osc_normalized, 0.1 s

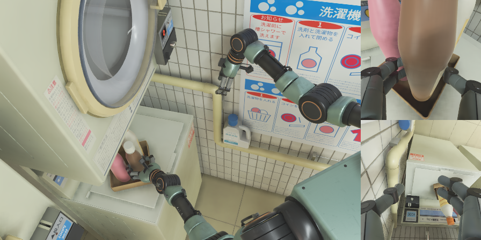R 702 11 1151, 17 30 -94, -87 49 0, 56, tips 0 -37 145, 12 36 146, -12 36 146. L 661 437 942, 83 33 -46, 35 -94 -4, 48, tips 0 38 145, 12 -27 147, -12 -28 147. Camera -39 409 2141, 55 -16 -82, -43 -90 -12

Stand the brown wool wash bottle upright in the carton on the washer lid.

[0.000, 0.000, 0.000, 0.000, 0.000, 0.000, 0.11, 0.000, 0.000, 0.000, 0.000, 0.000, 0.000, 0.000, 0.000, 0.000, -0.001, -0.001, -0.037, 0.000, 0.000, 0.000, 0.46, 0.000, 0.000, 0.000, 0.000, 0.000, 0.000, 0.000, 0.000, 0.000]
